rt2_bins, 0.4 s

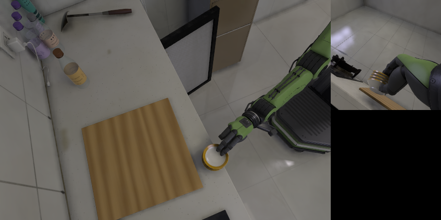R 828 -30 474, 91 9 -41, 41 5 91, 15, tips 15 24 124, 24 53 125, 6 54 125, -10 42 58. Base. Camera 1023 81 1254, -14 -41 -90, -83 54 -11

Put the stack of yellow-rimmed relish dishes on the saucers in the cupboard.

0 128 128 130 128 128 128 253 128 129 128 128 128 128 128 127 128 128 129 127 128 128 128
